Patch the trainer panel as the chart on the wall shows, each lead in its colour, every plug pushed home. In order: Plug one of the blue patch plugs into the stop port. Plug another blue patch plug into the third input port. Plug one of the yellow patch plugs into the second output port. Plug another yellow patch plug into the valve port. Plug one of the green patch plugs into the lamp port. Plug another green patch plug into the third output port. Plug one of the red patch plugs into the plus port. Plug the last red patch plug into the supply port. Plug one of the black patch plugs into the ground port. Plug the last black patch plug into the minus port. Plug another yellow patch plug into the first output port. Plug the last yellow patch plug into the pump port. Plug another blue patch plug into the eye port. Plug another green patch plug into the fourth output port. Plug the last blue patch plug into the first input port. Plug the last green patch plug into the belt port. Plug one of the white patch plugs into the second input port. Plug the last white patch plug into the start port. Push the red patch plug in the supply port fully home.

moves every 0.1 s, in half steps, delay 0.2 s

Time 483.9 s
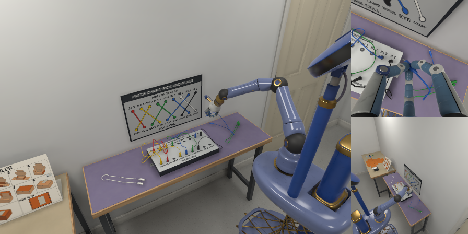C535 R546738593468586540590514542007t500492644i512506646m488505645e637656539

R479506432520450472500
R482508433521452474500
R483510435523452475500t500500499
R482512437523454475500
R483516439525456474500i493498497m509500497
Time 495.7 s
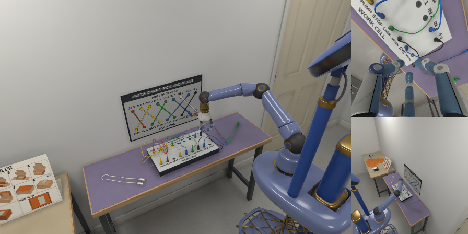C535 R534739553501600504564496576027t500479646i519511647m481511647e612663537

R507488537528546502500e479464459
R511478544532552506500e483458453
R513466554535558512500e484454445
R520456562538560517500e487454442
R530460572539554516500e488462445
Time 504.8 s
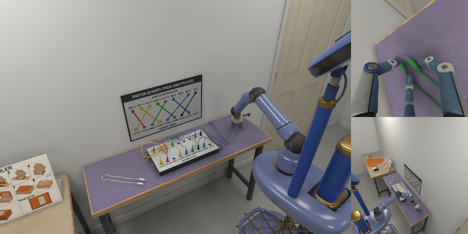C535 R613783625529580552462559429040t500473647i524514647m475514647e610672541

R491492478512500492500m504497500
R493494477512500492500t500503499i498498499m503498499
R494494479512500492500t500507497i493495496m508495496
R496494487509500496500t500500501i500499500m501499500
Rt500498501m500500501
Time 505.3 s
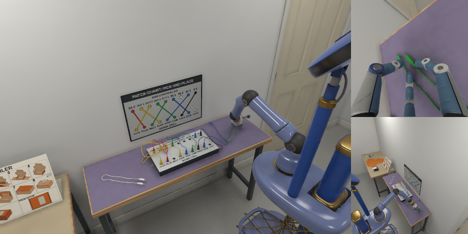C535 R611781619533573560466569436027t500479646i519511646m481511646e597671532

hold
Ri501501501
hold
R500500500
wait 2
R507504514496496502500
R513508527493492504500
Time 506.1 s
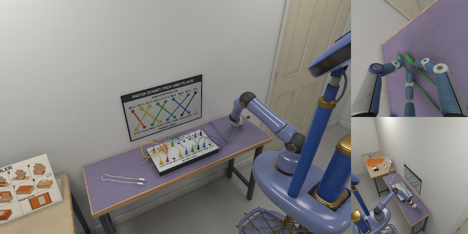C535 R611780618534570562467571438027t500478647i518511647m482510646e592672529

R517514529491490504500
R512516523493490504500
R507520514495492503500
R504522507
R499514503
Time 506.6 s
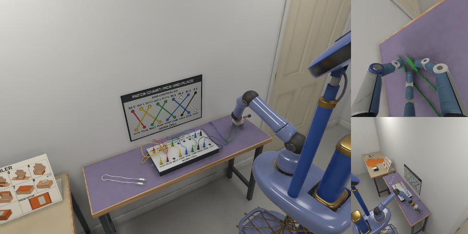C535 R614783623528574560469567432027t500478647i518511647m482510646e598673535

hold
R501506502i500503501m499503501
hold
Ri500504501m499504501
Ri500505501
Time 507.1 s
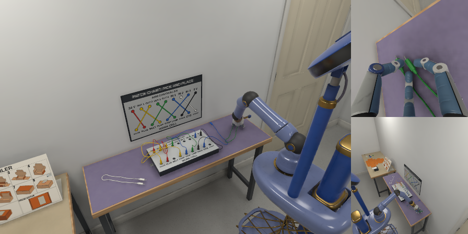C535 R614786624527575560470566431025t500478647i518508646m482508646e599675536

Rm499505502
Ri501506501
Rt500503500i498503501m501503502
R502502504t500505500i496500501m503500501
Rt500505500m504500501
Rt500505500i495499500m505499500
R501504502t500505500i495499500m505499500
R501504502t500503500i497500500m502500500
Rt500503498i495499498m504499498
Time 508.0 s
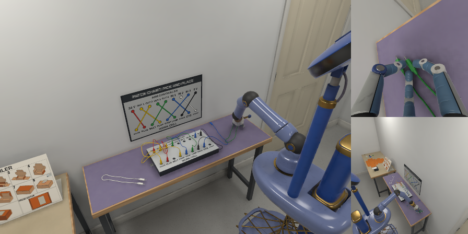C535 R614786625527575560470566431017t500484647i515507647m485507646e599675536

Rt500504497i492498496m507497496
R501500502
R500492500t500503499i492498497m508497497
R500482500
R500470500
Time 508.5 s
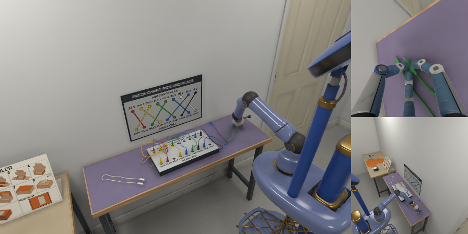C535 R614786625527575560470566431009t500490644i512505645m488505645e599676536

R500460500
R500444500
R502436499
R502456499
R500484500
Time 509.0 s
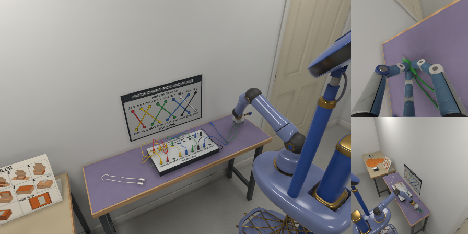C535 R614777625527575560470566431007t500491644i512505646m488504646e603668535

hold
hold
R500470500
R500438500m508499497
R501424497
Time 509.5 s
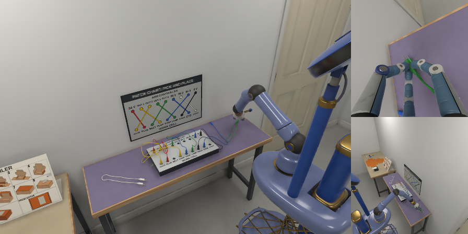C535 R614772625527575560470566431007t500491644i512505646m488504646e606664534

R500424500
R500414500m508498496
R500412500
R502442499i492499496
R501478502
